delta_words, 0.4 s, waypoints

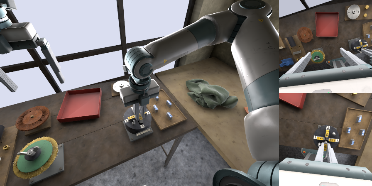R 1 450 303, 0 100 0, 92 0 40, 13. L -325 265 304, 0 100 0, 96 0 29, 128. Base. Camera 1389, 0 72 70, 100 0 0

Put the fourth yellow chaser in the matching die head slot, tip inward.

R right 1 down 7 away 1 close 13 L right 0 tipaway 0 B500500500
